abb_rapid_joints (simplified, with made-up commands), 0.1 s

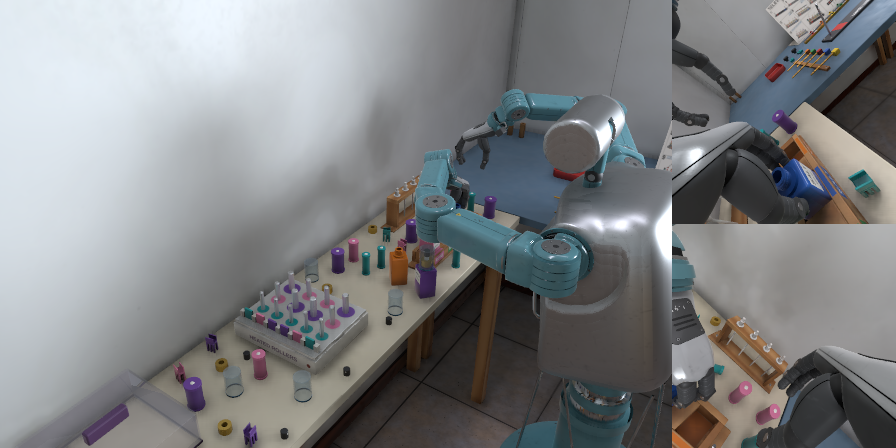R joints 127 67 -96 116 77 -75 51, 539 -300 998, 0 0 -100, 100 1 0, 53, tips 15 13 124, 21 80 126, 4 81 125. L joints 101 -6 -86 62 101 -58 -26, 517 -174 893, 1 -1 -100, 0 100 -1, 39, tips 16 -19 124, 21 -72 126, 4 -73 125. Torso joints 189. Base. Camera -172 1290 1784, 53 -68 -50, -80 -60 -2
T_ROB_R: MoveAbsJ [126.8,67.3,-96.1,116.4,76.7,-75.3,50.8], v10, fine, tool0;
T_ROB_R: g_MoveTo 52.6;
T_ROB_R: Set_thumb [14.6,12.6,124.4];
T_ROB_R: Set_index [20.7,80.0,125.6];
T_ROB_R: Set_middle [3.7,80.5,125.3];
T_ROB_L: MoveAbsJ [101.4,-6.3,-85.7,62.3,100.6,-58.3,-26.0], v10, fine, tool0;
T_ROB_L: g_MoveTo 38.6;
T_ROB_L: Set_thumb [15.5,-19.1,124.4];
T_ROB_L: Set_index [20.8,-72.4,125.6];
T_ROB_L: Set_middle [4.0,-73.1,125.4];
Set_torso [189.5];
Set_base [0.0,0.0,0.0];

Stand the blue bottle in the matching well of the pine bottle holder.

T_ROB_R: g_MoveTo 52.8;
T_ROB_R: Set_thumb [14.7,12.7,124.4];
T_ROB_R: Set_index [20.8,80.1,125.6];
T_ROB_R: Set_middle [3.7,80.7,125.3];
T_ROB_L: MoveAbsJ [101.0,-6.2,-85.9,62.5,100.3,-58.0,-25.9], v30, fine, tool0;
T_ROB_L: g_MoveTo 23.8;
T_ROB_L: Set_thumb [17.0,-39.3,120.2];
T_ROB_L: Set_index [20.4,-59.4,122.2];
T_ROB_L: Set_middle [4.2,-67.0,124.0];
Set_base [0.0,0.2,0.0];
